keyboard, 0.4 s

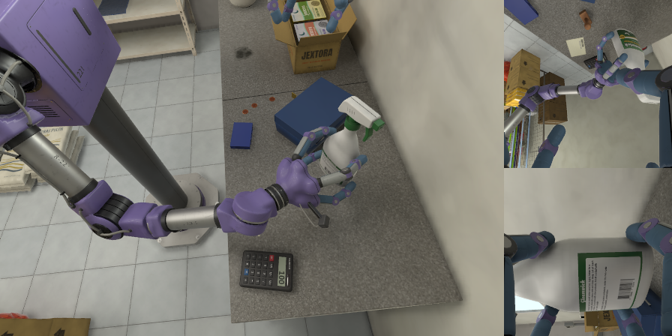R 168 592 359, 83 7 55, -43 71 56, 132, tips 0 -72 179, 82 -4 179, -3 80 179, -69 -1 179. L 88 361 584, -20 78 -60, 94 32 10, 108, tips 0 64 179, 146 0 157, 0 -63 179, -146 0 157. Camera 803, -8 86 50, 100 9 0

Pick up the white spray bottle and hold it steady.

R> a27 r7 w44 q16 x15 index -1 1 0
